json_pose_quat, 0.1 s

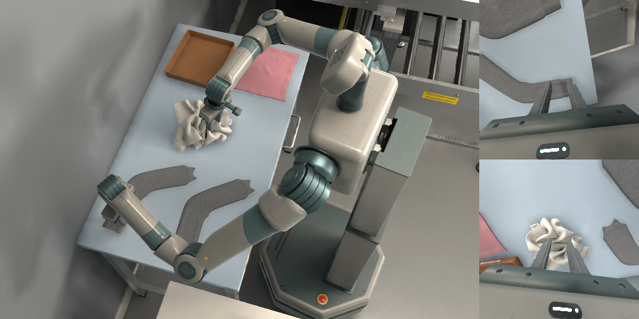R 544 -51 963, 18 -4 -98, 24 97 1, 38. L 646 415 947, 8 -1 -100, -1 100 -1, 38. Base. Camera -71 810 2609, 24 -41 -88, -89 -45 -4
{"right": {"position": [0.544, -0.051, 0.963], "rotation": [0.092, 0.120, 0.988, -0.007], "gripper": 0.038}, "left": {"position": [0.646, 0.415, 0.947], "rotation": [0.039, -0.006, 0.999, -0.004], "gripper": 0.038}, "base": [0.000, 0.000, 0.000]}

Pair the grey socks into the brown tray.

{"right": {"position": [0.550, 0.024, 0.961], "rotation": [0.062, 0.235, 0.970, -0.006]}, "left": {"position": [0.674, 0.431, 0.930], "rotation": [0.026, -0.012, 1.000, -0.001]}}
